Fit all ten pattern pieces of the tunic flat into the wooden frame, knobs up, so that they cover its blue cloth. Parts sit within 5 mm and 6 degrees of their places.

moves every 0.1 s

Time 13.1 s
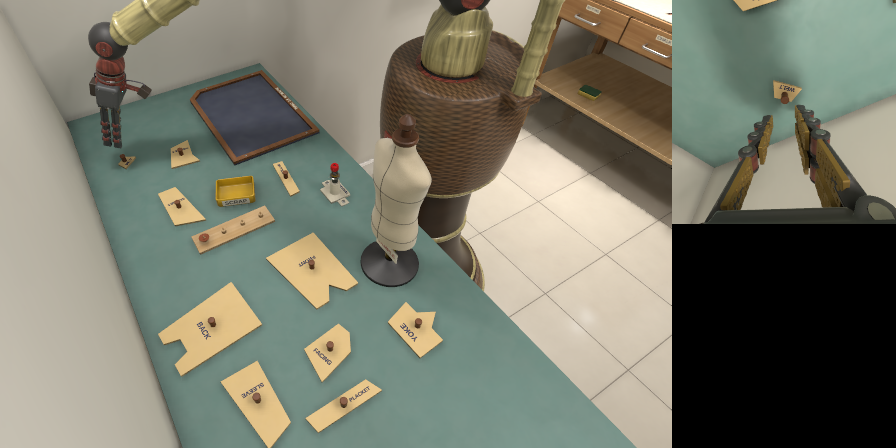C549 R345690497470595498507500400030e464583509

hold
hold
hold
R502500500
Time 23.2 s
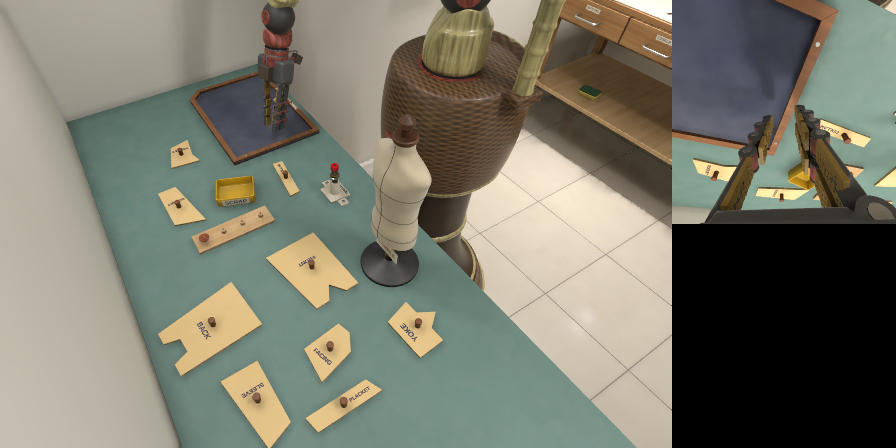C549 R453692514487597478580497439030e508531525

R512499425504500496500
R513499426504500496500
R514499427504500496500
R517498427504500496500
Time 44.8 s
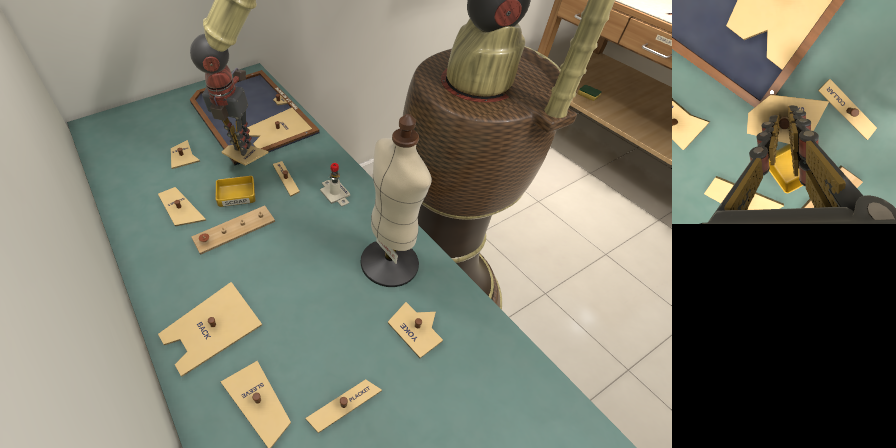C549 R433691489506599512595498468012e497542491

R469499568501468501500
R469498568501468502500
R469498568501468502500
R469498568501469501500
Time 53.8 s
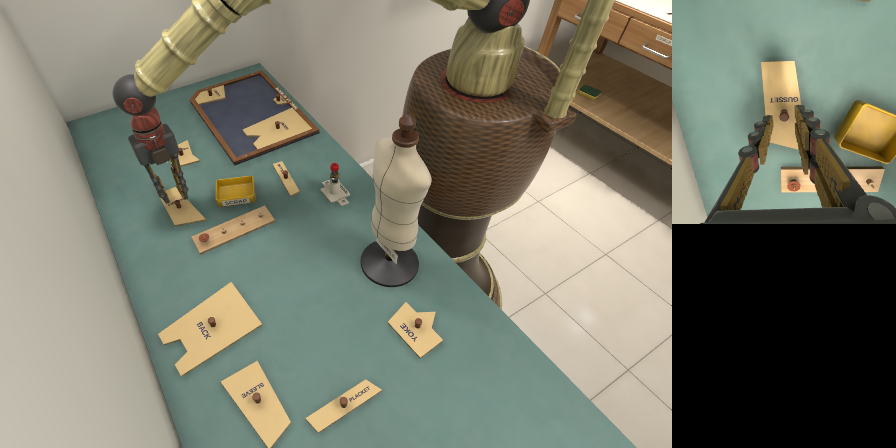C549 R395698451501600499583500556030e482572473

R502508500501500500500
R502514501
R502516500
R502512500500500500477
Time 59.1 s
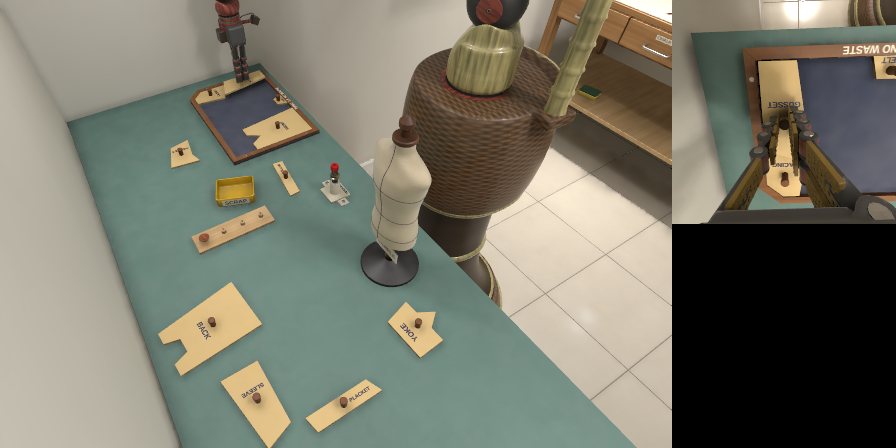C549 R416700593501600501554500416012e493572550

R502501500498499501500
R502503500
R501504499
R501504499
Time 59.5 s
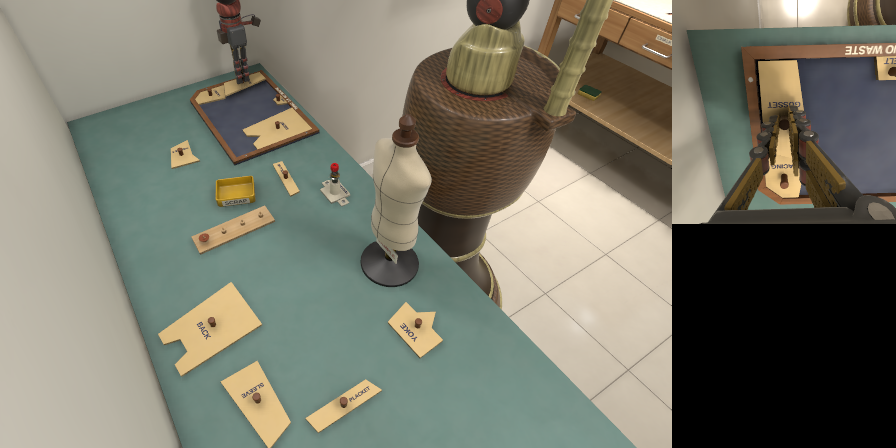C549 R416702593500600499555499416012e493573551

R502504499
R502502500
hold
R500498503
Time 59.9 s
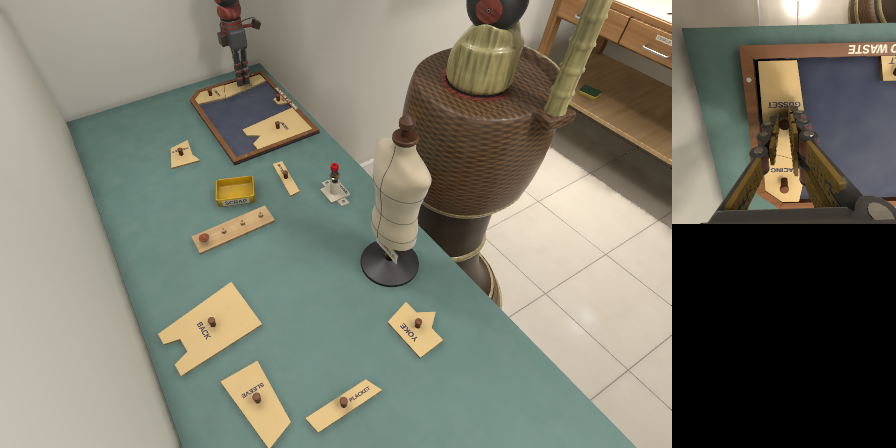C549 R416704593500600499555499416012e493575551

R500498505
hold
hold
R501498500
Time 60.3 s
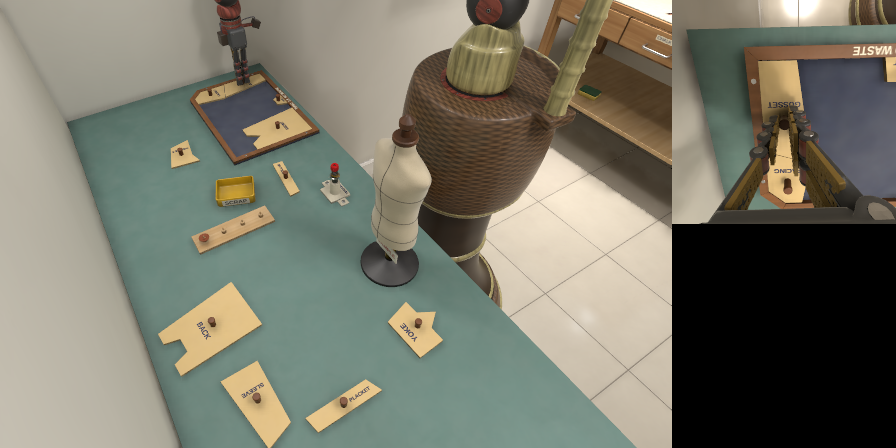C549 R416704594500600499555499416012e493576552

hold
hold
R501499500500500500512
hold
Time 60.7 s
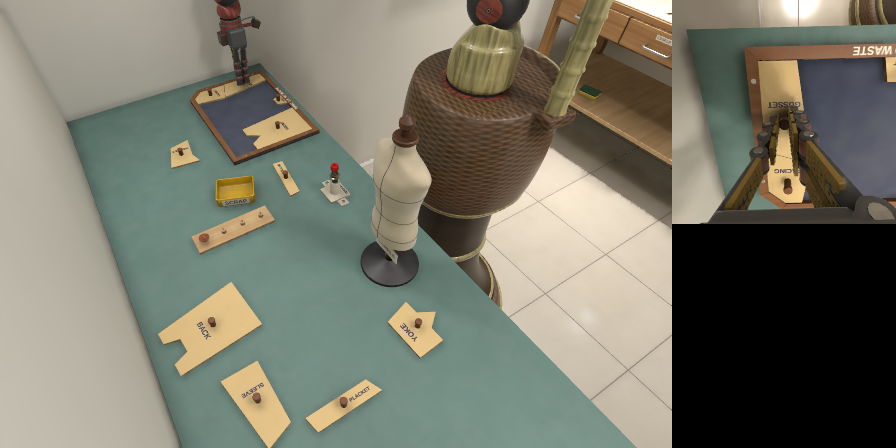C549 R416704594501600499555499416012e492576552

hold
hold
hold
hold
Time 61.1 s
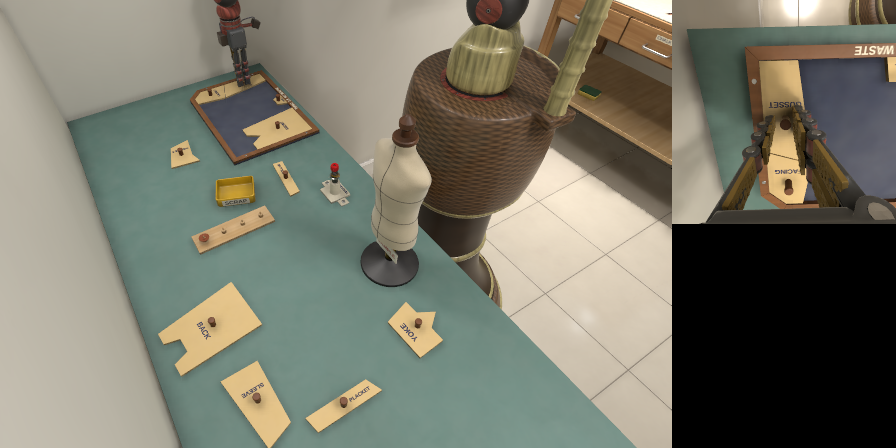C549 R415704595501600499555499416024e492576552

hold
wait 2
R502497499
R502492499
R502485497
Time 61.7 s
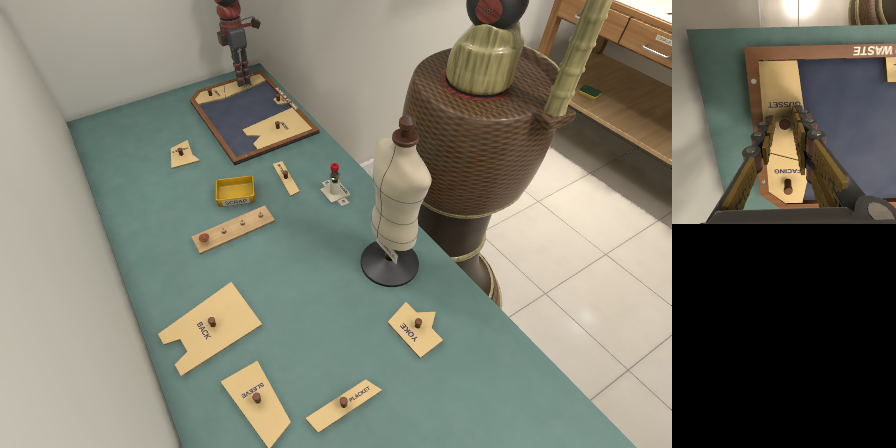C549 R416703594501600499555499416024e493576552

R502477492
R504474483500500500506
R507477468
R510483454
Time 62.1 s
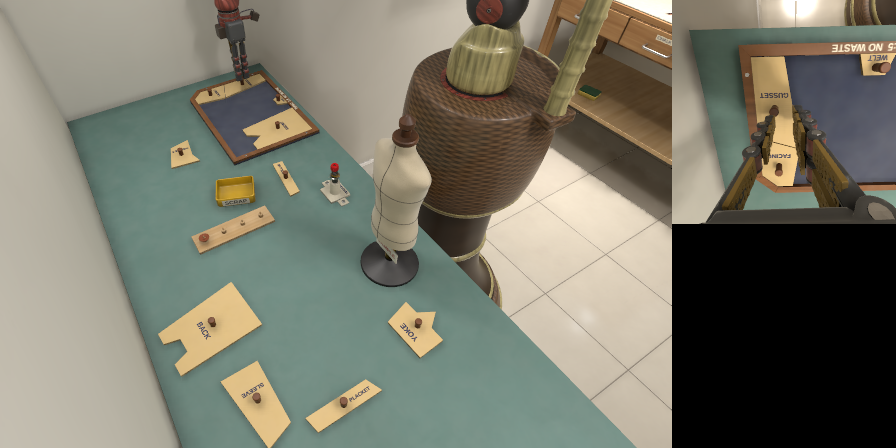C549 R417695588500600499555499416025e494566548

R512490440499500500500
R513495432499500501500
R514499428
R514499427
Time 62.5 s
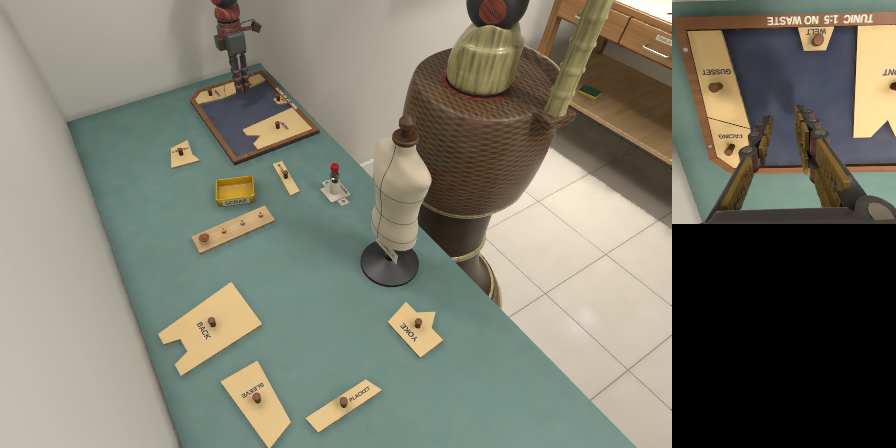C549 R421693562499600499555500416030e495553535

R514498427499499500500
R513498427498499501500
R514498427498499501500
R514498427498499502500
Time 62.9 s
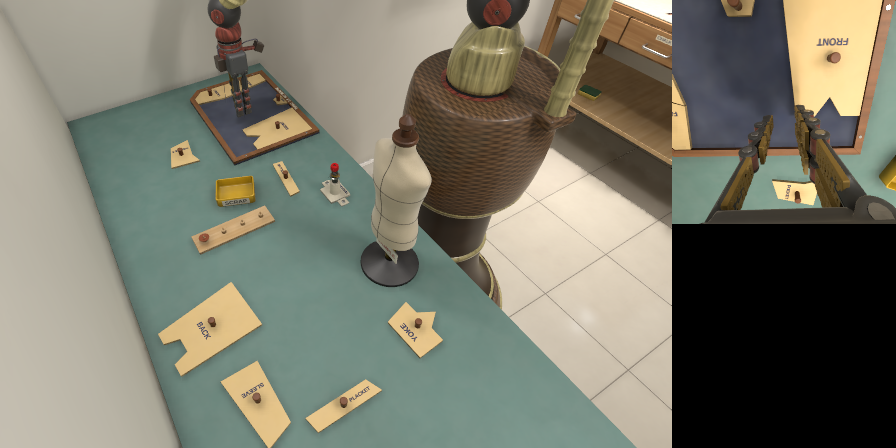C549 R426693533498600498555500417030e497545519

R514498427498499502500
R514499427498499502500
R513498427498499502500
R513498427497499502500
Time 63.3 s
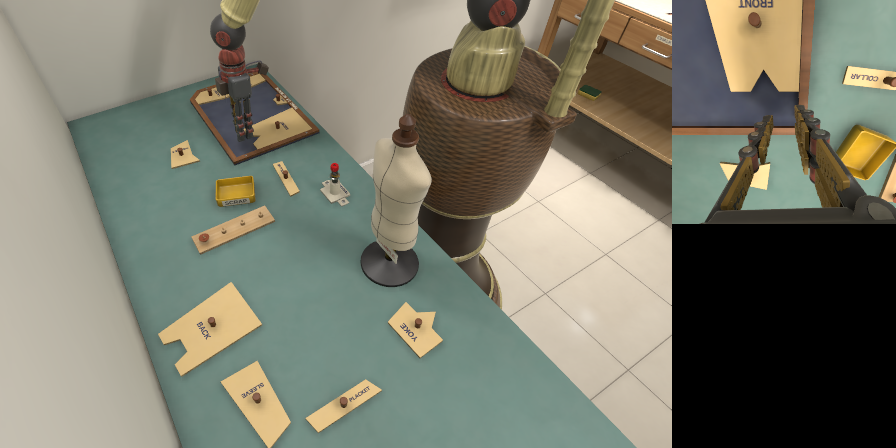C549 R431693504495600497557500418030e499540503

R514498428497498502500
R514498428497498502500
R514498427497498502500
R513497426497499502500
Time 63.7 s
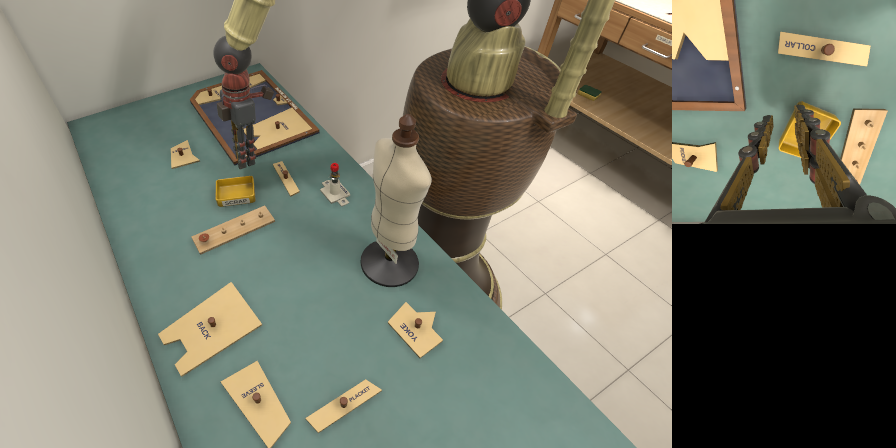C549 R436693476492600494558500419030e502538488

R514499426497499502500
R513498426497498503500
R513498427497498503500
R513497427497498503500
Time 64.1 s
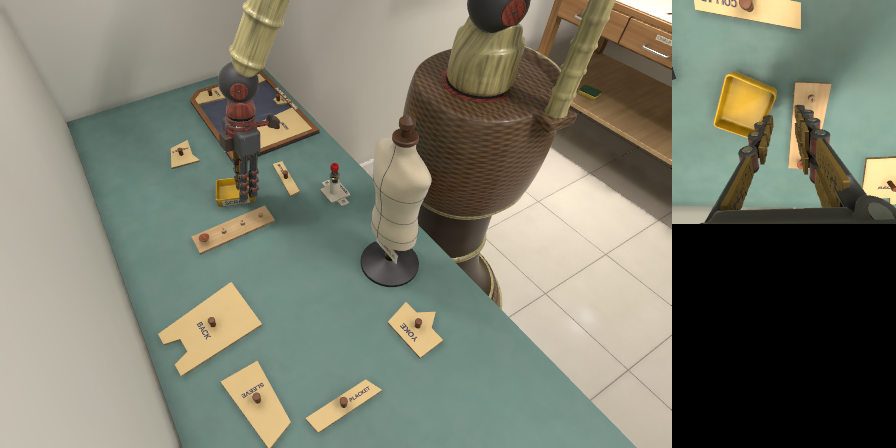C549 R441693450489599492560500420030e506537472

R513498427497499502500
R513498427497498502500
R513499427497498502500
R512498427
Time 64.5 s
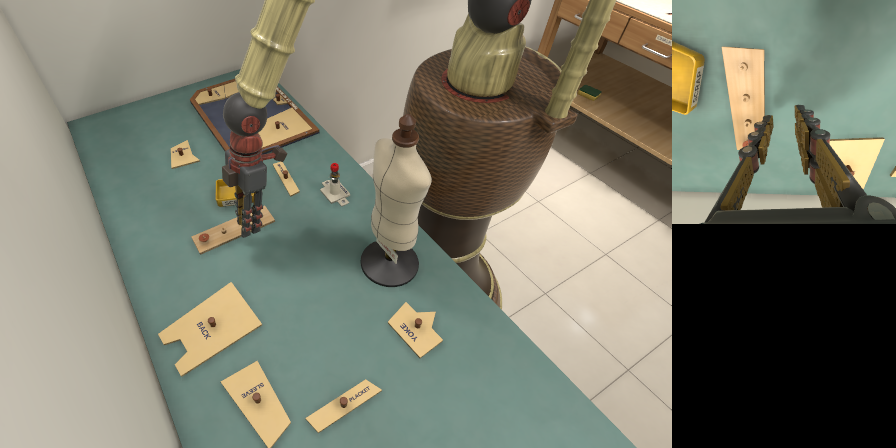C549 R446693421486599489562500421030e511540456

R512497427498499502500
R512497428498499502500
R513498428497499502500
R513498428
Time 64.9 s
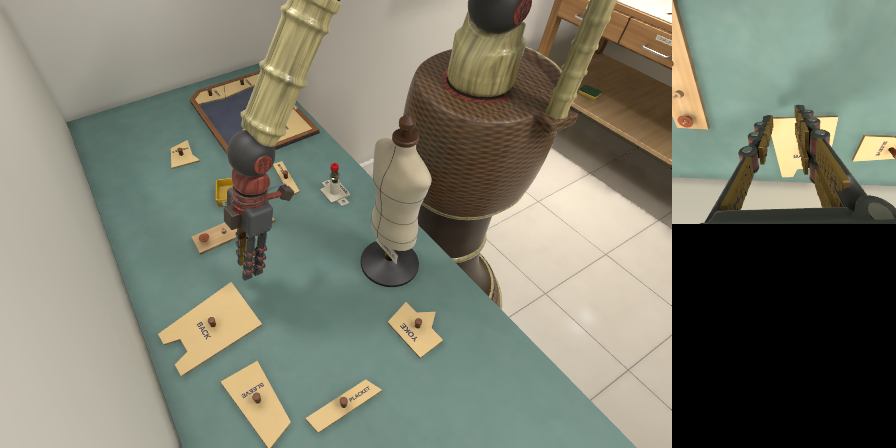C549 R451693392484598488562501422030e516544441

R513498429498499501500
R513498429498499501500
R513497429498499501500
R514497429
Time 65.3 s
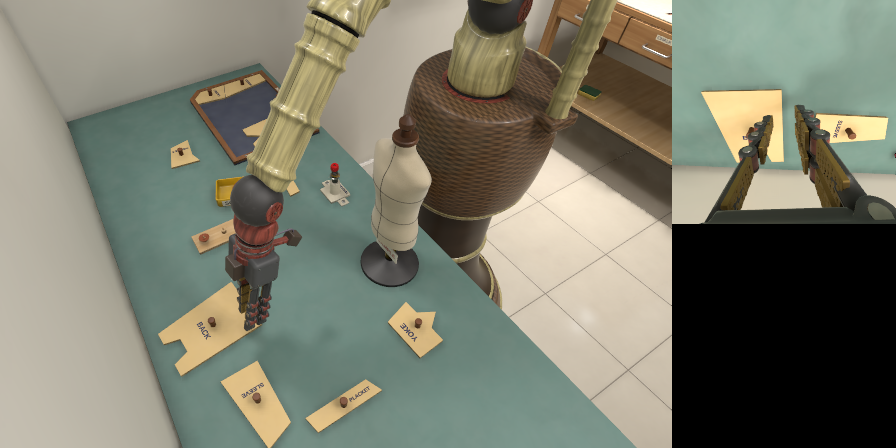C549 R457693359483597486563500423030e521553427

R513497431
R512498436
R510498448498499501500
R508498461
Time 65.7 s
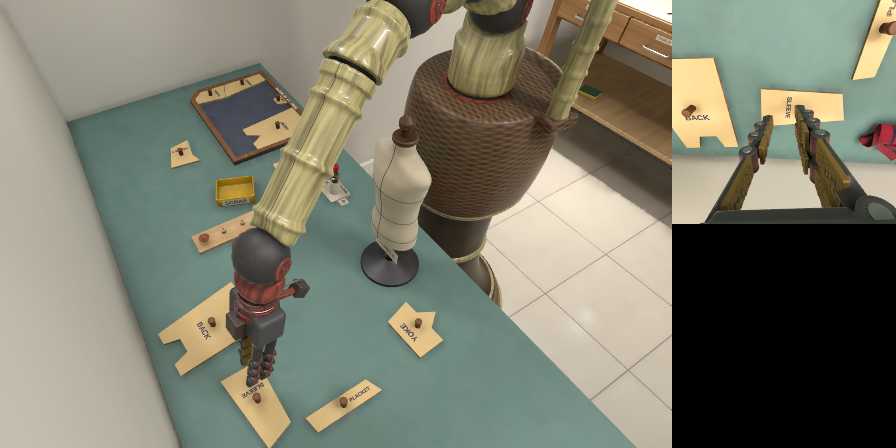C549 R461693333482597486564500423030e525565415

R505501478
R502505490
R500509499
R500509501
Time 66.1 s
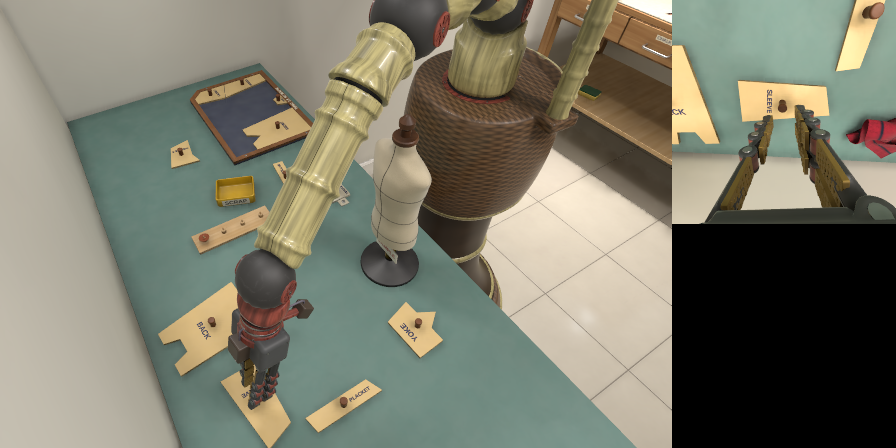C549 R462696327482597485564500423030e526571411

R500505501
hold
R501498502
hold
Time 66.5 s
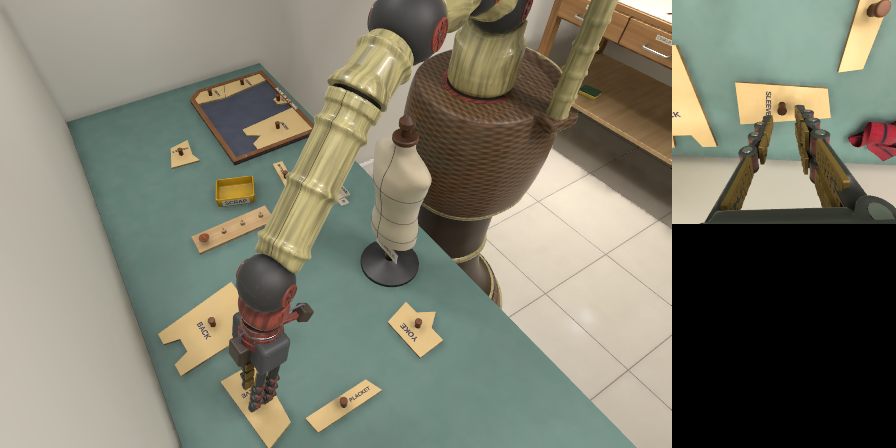C549 R462698326482597484564500423030e526572411

hold
Re495506493
hold
hold
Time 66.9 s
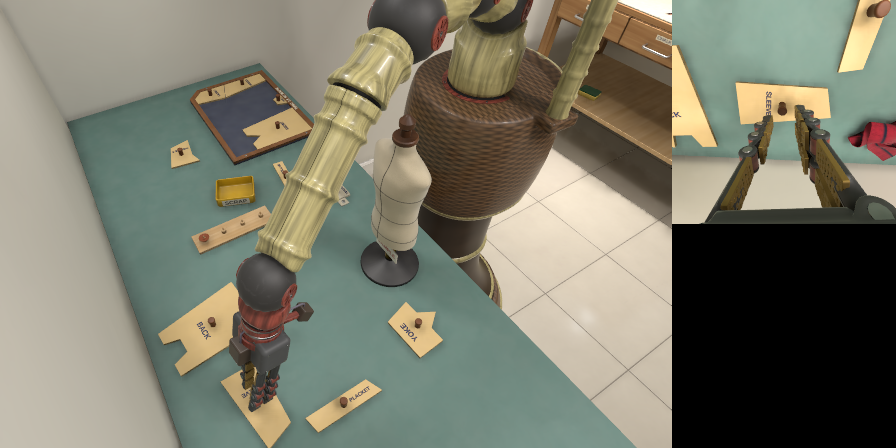C549 R462698327482597484564500423030e525572411

R501505502501500500500
R501511502
R501516503501500499500
R500514502500500500477
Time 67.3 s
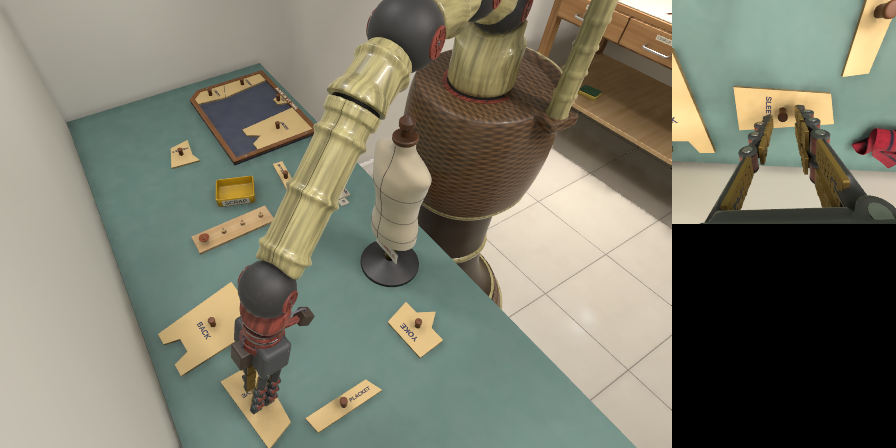C549 R463702327482597486564500423030e525576410

R500508502
Re496510494
R501498502
hold
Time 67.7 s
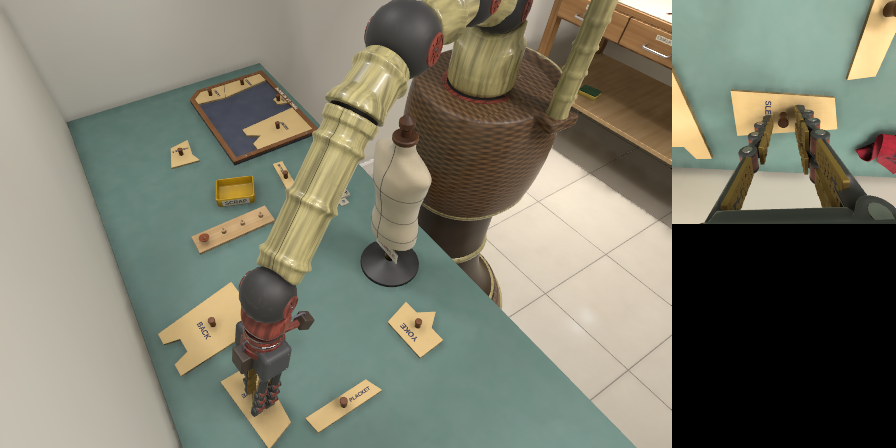C549 R462705327482597486564500423029e524577410

hold
hold
hold
hold
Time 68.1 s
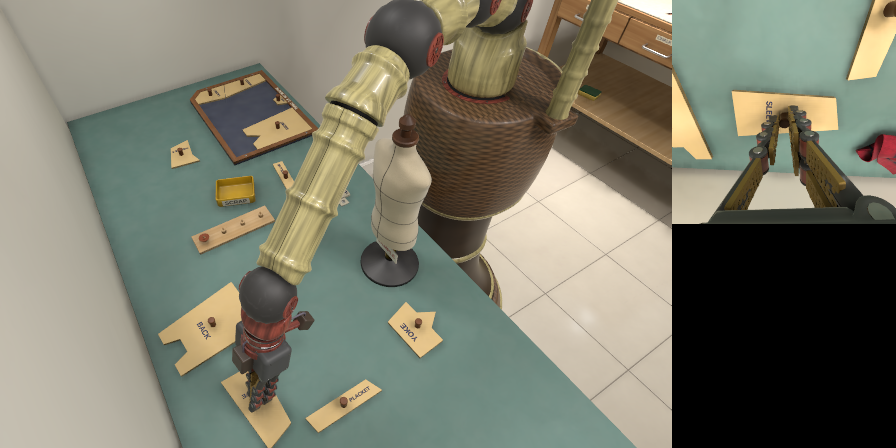C549 R462705327482597486564500423012e524577410

hold
hold
R501497503
hold
R500497503
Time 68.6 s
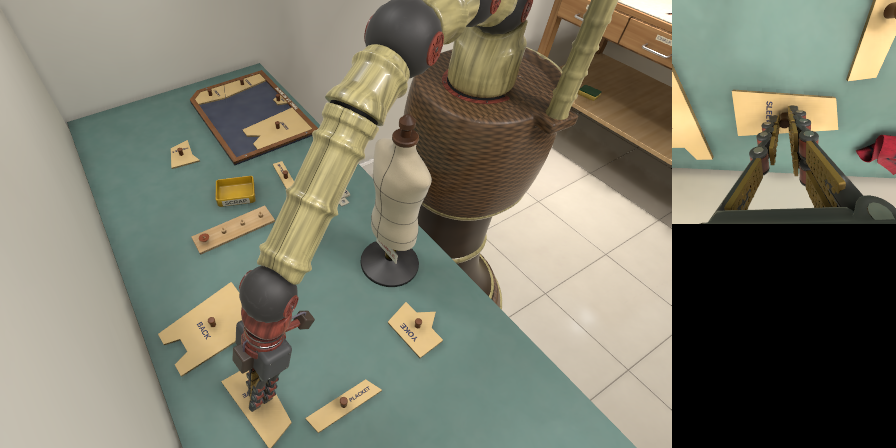C549 R462705327482597486564500423012e524576410

hold
hold
hold
R501492502
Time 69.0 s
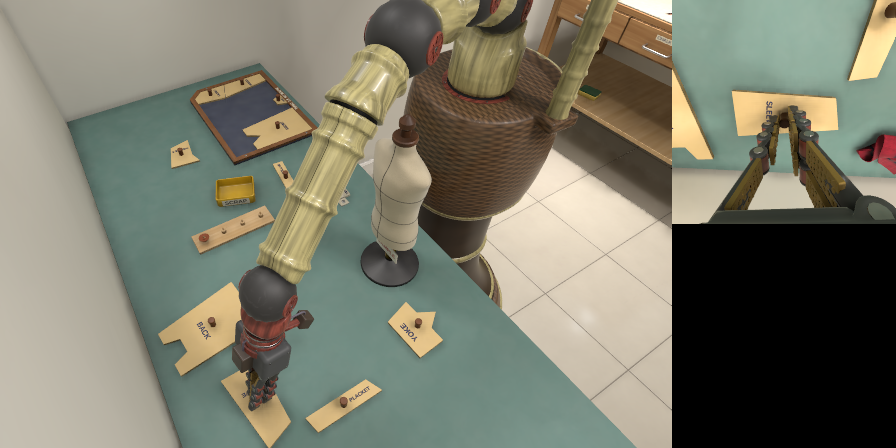C549 R462705327482597486564500423012e524577410

R501485504
R500475509
R498470518500501499500
R496470532500502499500
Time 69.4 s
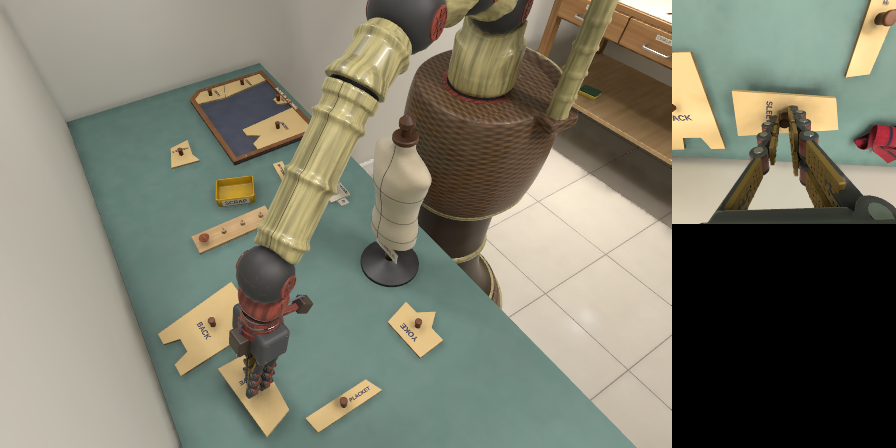C549 R462697330482597485564500423012e525569412

R494475547500503499500
R492485560500503500500
R490492568501504500500
R490498573501506500500
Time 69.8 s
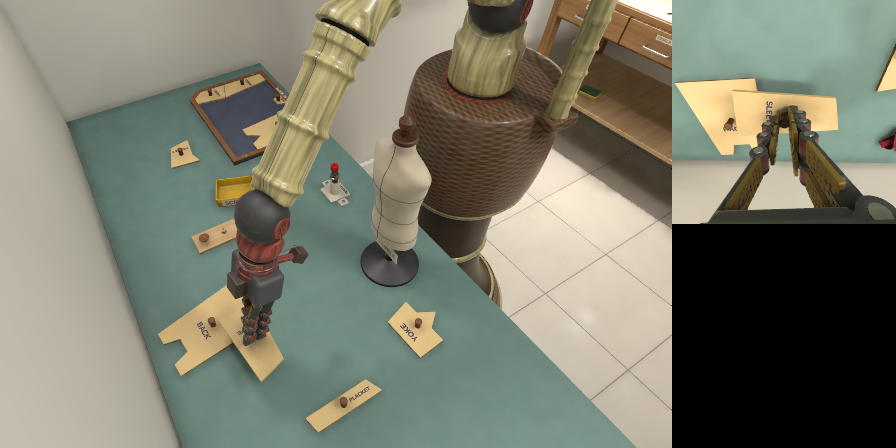C549 R458691355481597486560500420012e523553423

R490498573501508500500
R490498574501510500500
R490498574501511500500
R489499574501513500500
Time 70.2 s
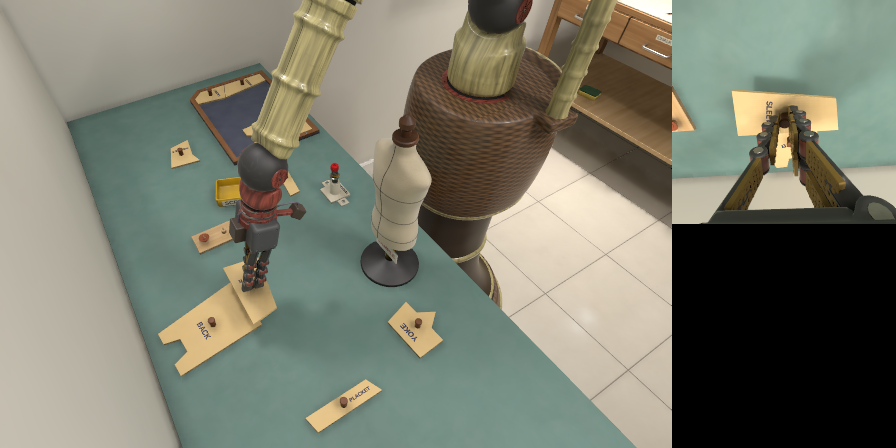C549 R454690384479597488548499412012e519543437

R489499574501515499500
R489499574501516500500
R489498574501517500500
R490498574501518500500
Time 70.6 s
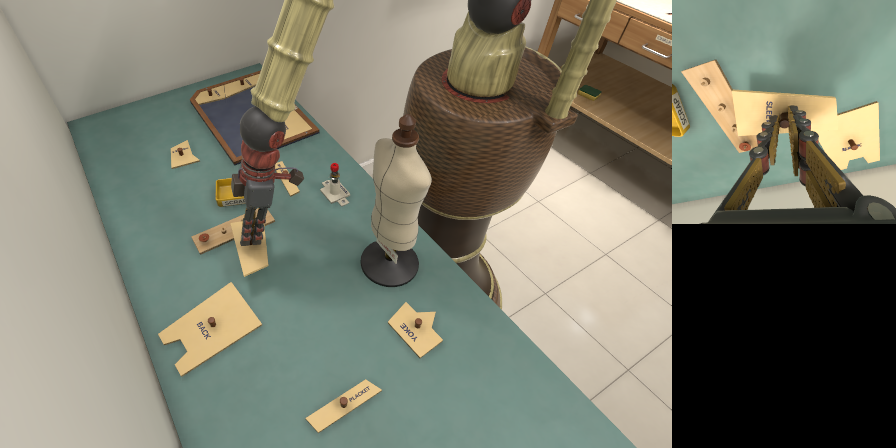C549 R450691414478597493528499404012e516537450

R489498574501519500500
R490499575501520500500
R489498574501520500500
R489498574501520500500
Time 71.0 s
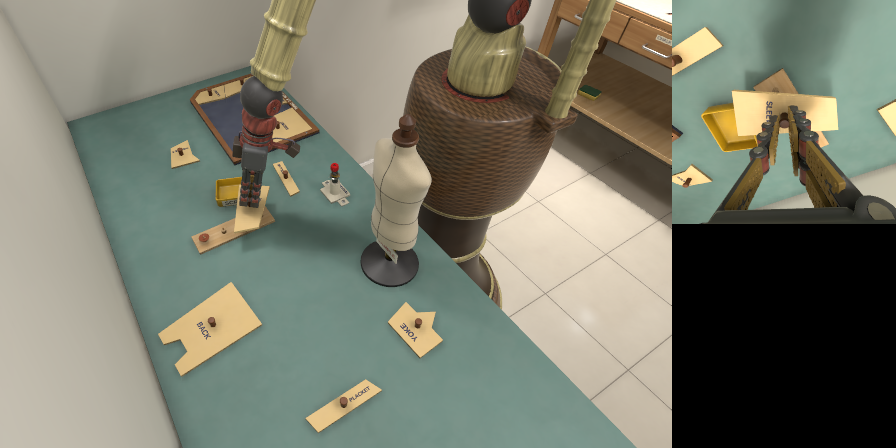C549 R446690443477597499501499400012e513534465

R489499575501520500500
R489499575501521500500
R489498575501521500500
R489497574502520501500
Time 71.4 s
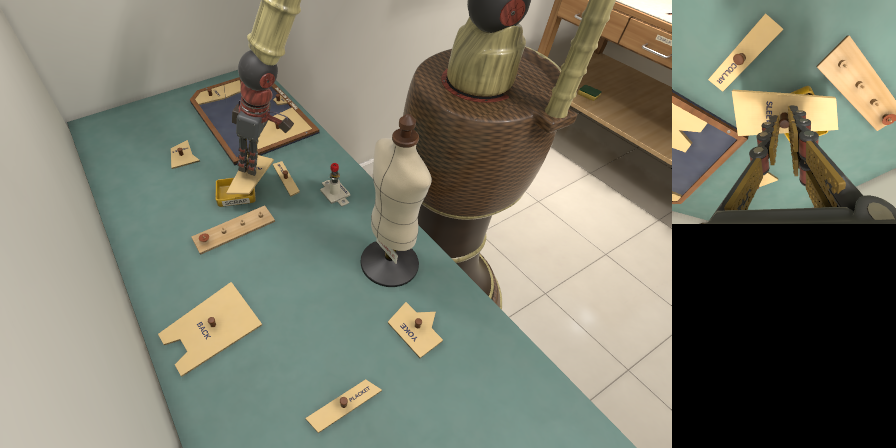C549 R442690472478597505474499404012e510533479

R490498574502520500500
R489498574501520500500
R488498574501519500500
R489499574501518501500
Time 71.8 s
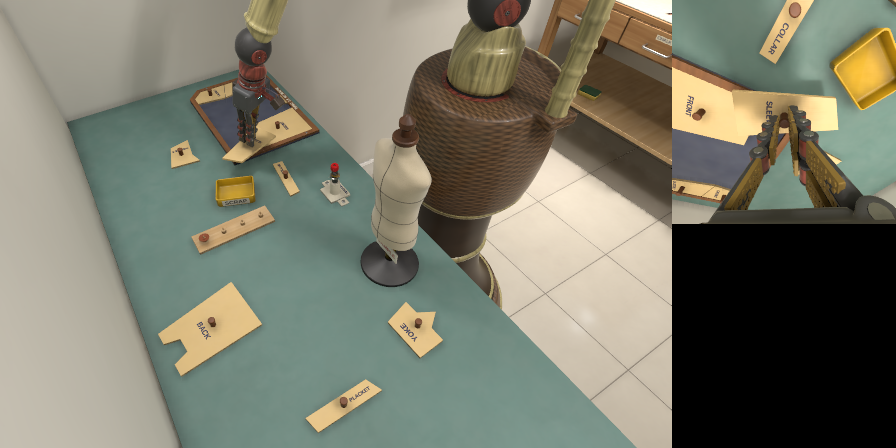C549 R438691501481597511450500414012e508534494

R490498574502517501500
R490497574501516501500
R490497573501514500500
R489497573501512500500
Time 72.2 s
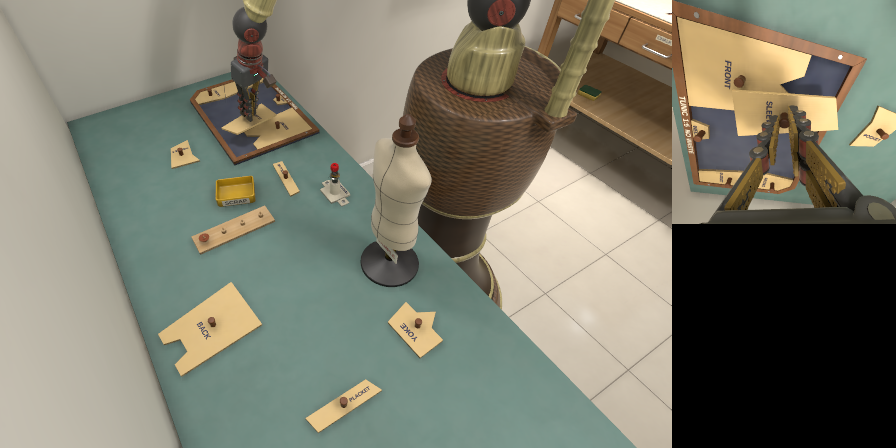C549 R434691530483597515433500426012e506536509

R489498573502511500500
R489498574502509500500
R489497573501507501500
R490497570501505501500
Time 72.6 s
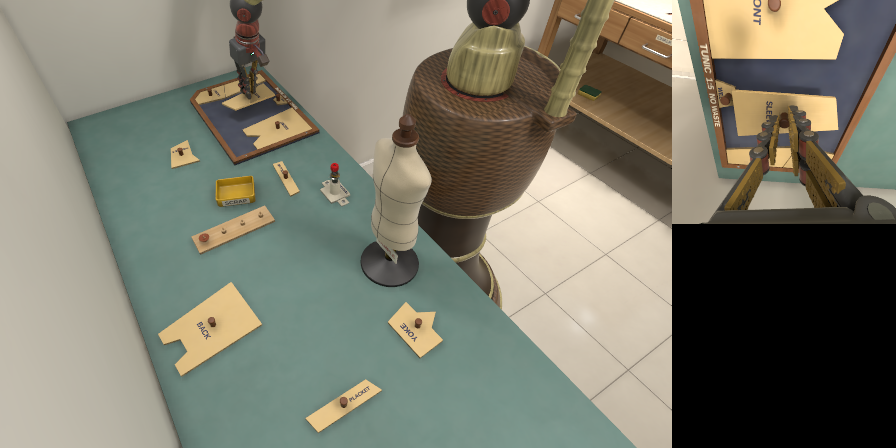C549 R429691559485597517425500434012e504541524

R491497566501504501500
R493499554501503500500
R494502541501502500500
R497510524
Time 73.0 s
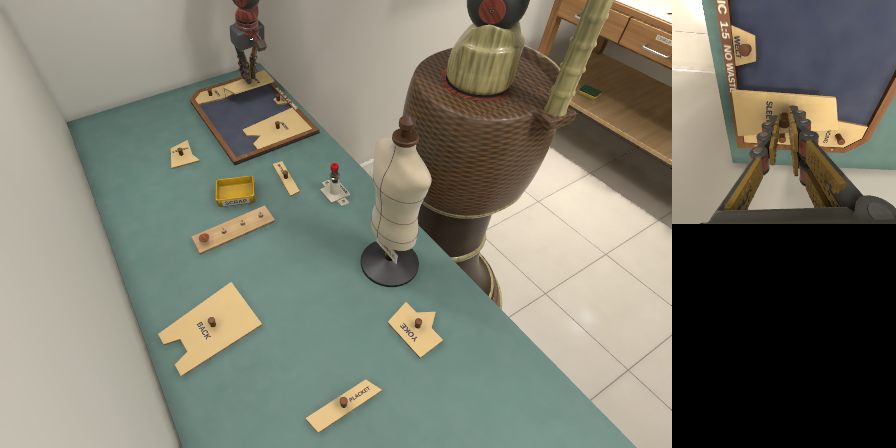C549 R426692579486597518422501437012e503547536

R499516511
R501518502
R500513500
R501507499
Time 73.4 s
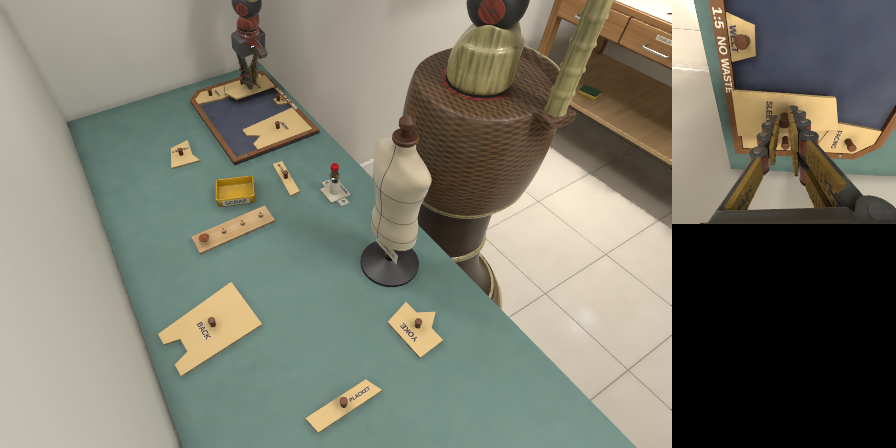C549 R426699581486597519422501437012e500553538

hold
hold
R501497500
hold
hold
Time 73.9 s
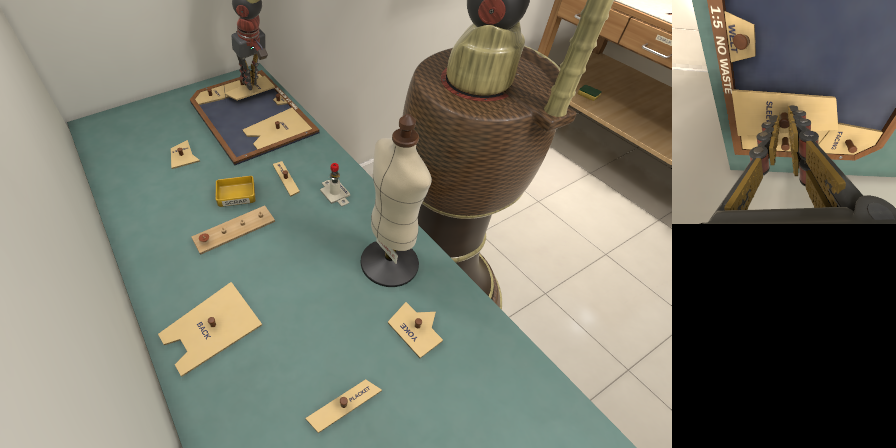C549 R426699581486597519422501437012e500553539

hold
R502498498
hold
R501498498
R501498499
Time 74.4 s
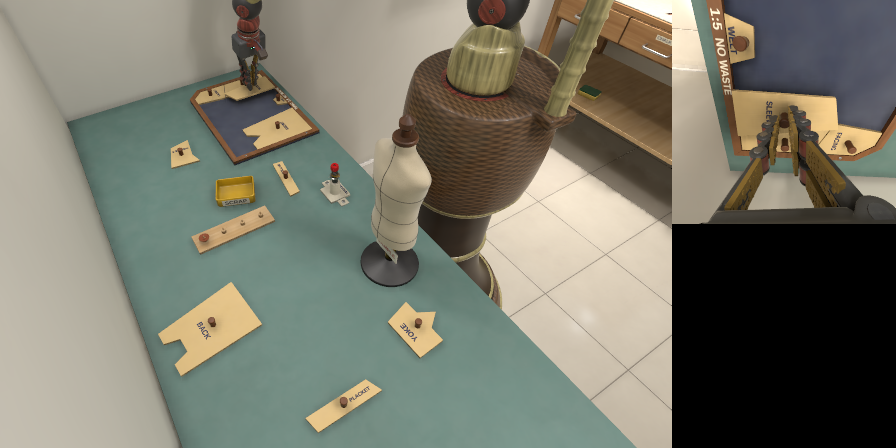C549 R426699581486597519422501437012e500553538

hold
hold
R502499500
R502501500500500501500
R502503499
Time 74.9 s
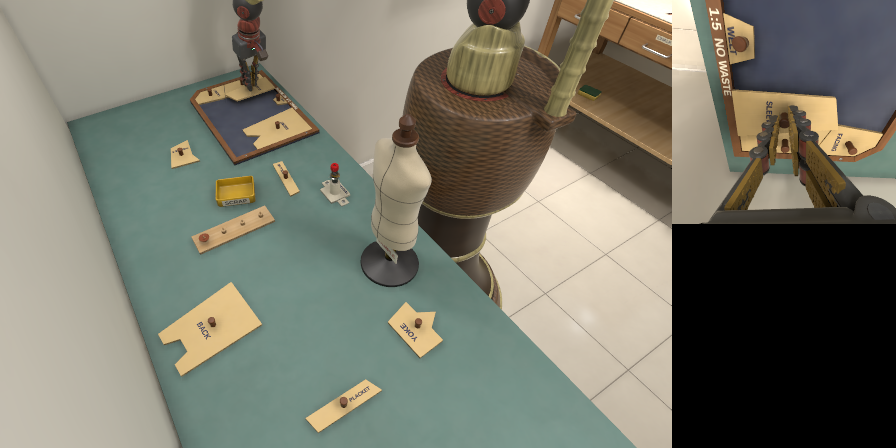C549 R426700581486597519422501437012e500553539

R501505499
R501505499
R501504500
R501502500
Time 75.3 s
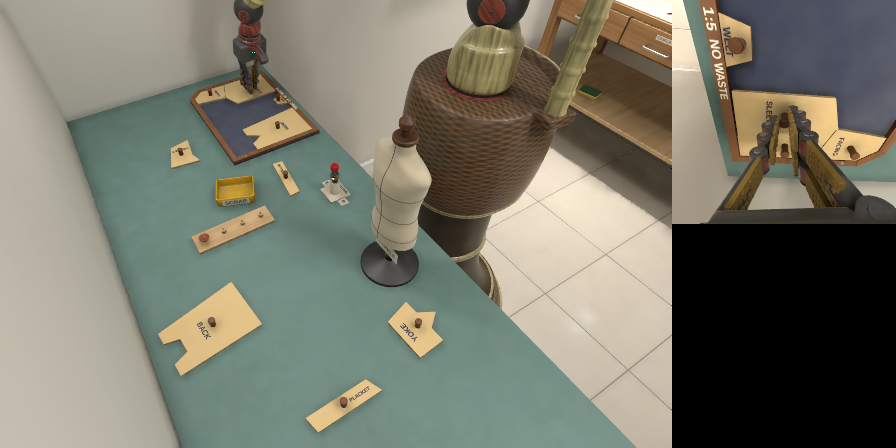C549 R426703581485597519422500437012e499555539

hold
R502499502
R502498504
hold
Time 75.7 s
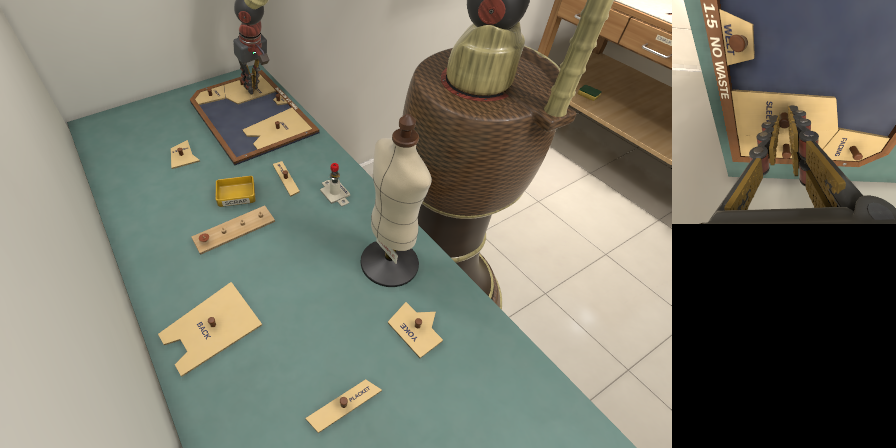C549 R427703581486597518422500437012e499556539

hold
hold
R501498500500500500512
R501499500
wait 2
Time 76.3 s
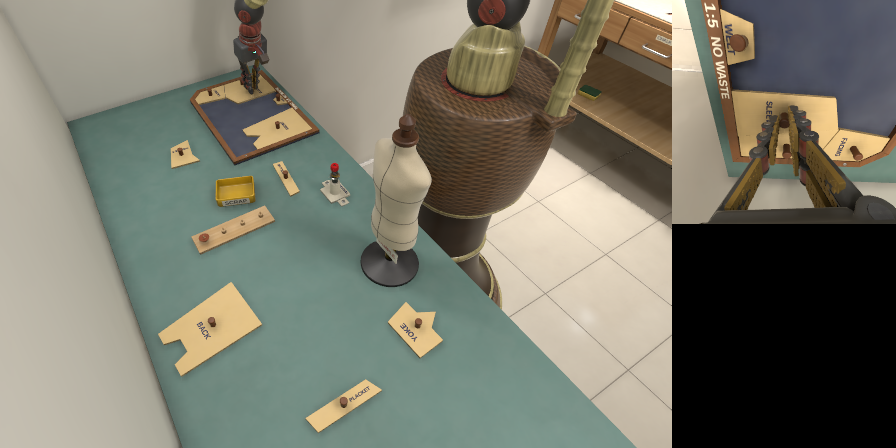C549 R426703581486597518422500437014e499556540

hold
hold
hold
R502496500
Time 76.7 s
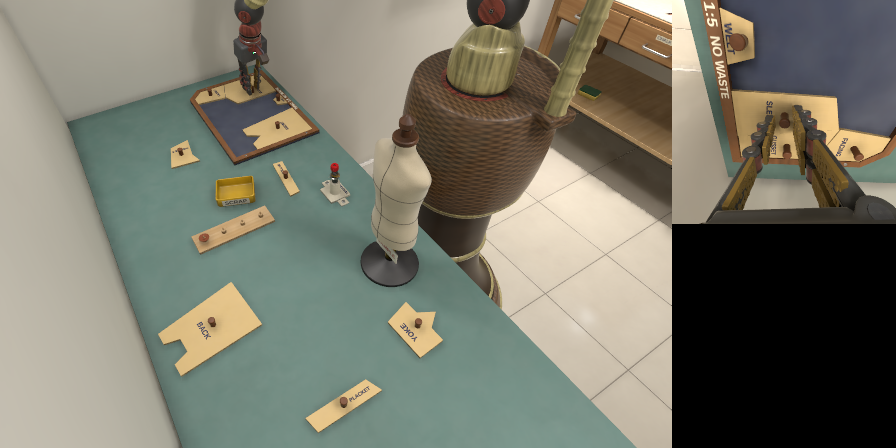C549 R426703582486597518422500437024e499556540

R501491500
R500485498
R496478491500499500500
R492476481499498500506
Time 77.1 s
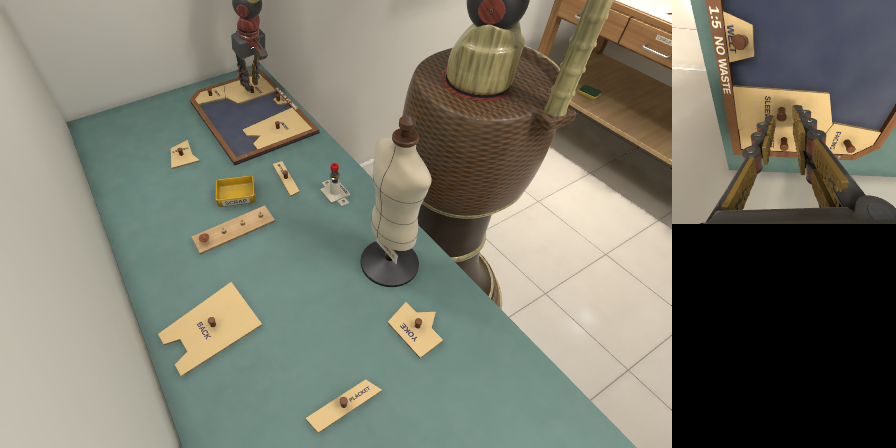C549 R426699581486597518423500437024e500553538

R483479465498495499500
R476486451498493497500
R469493439497490496500
R465497434496487496500
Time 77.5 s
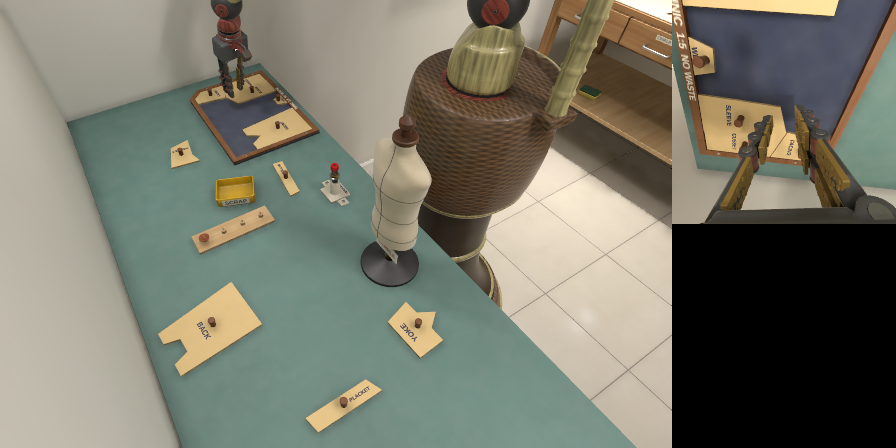C549 R417693563487598515429501430030e497551529

R464498432494484495500
R465499432494483494500
R465498432494482494500
R465498431495483494500
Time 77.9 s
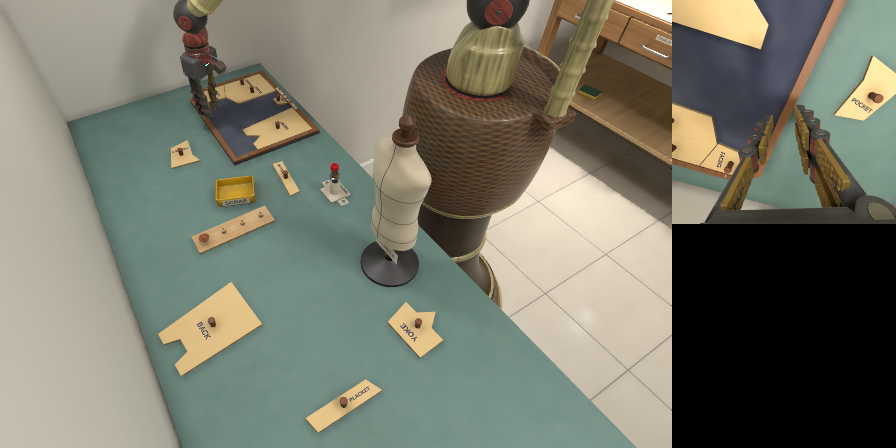C549 R402693536493600506446501416030e488558517

R465497432496485495500
R467498435497487496500
R472498445497490497500
R479499457498494498500
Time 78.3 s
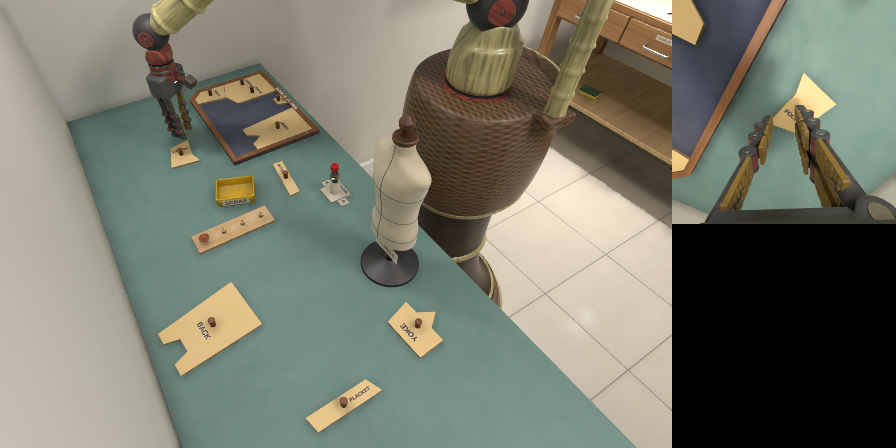C549 R387693509501600501463501407030e480571505

R487503474499497499500
R495509486499498500500
R499512496
R501511499
